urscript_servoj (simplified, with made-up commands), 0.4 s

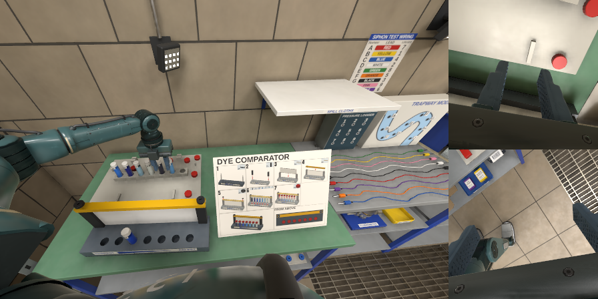R joints -66 48 21 135 -149 52 -152, 201 -369 864, 33 1 -94, -2 -100 -1, 110. L joints 72 60 -83 85 82 -82 45, 486 380 963, -2 1 -100, 34 -94 -1, 36. Torso joints 500. Base. Head 15 40. Camera 112 22 1438, 74 20 -64, 26 -97 0
right: servoj([-1.1594, 0.8354, 0.3590, 2.3577, -2.6022, 0.9124, -2.6556])
right: rq_move(0)
left: servoj([1.2525, 1.0481, -1.4485, 1.4891, 1.4288, -1.4237, 0.7849])
left: rq_move(172)
set_torso([0.500])
set_base([0.000, 0.000, 0.0000])
set_head([0.2622, 0.7003])

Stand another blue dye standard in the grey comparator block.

right: servoj([-1.1600, 0.8352, 0.3589, 2.3576, -2.6026, 0.9115, -2.6558])
left: servoj([1.2538, 0.7583, -1.4240, 0.9036, 1.4224, -1.3873, 0.4997])
set_base([0.000, 0.000, -0.0003])
